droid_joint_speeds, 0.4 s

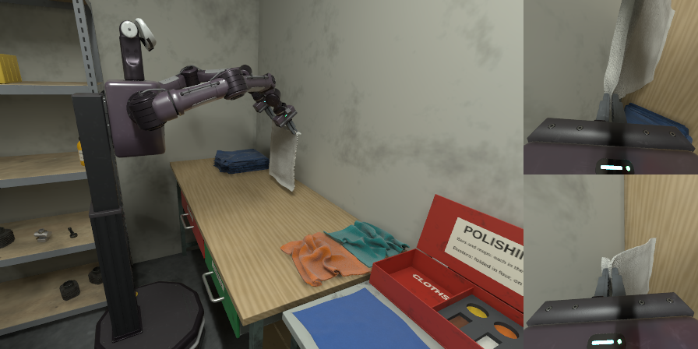R joints 109 6 -110 51 -62 -2 49, 760 -58 1183, 61 0 -79, -79 0 -61, 5. L joints 113 22 -108 59 -63 -1 39, 762 172 1224, 62 0 -79, -79 0 -62, 4. Torso joints 818. Base. Camera -4 -1195 1441, 43 83 -34, 89 -45 3

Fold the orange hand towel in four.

[0.00, 0.00, 0.00, 0.00, 0.00, 0.00, 0.00, 1.00, 0.00, 0.00, 0.00, 0.00, 0.00, 0.00, 0.00, 0.99, 0.000, 0.000, 0.000, 0.000]
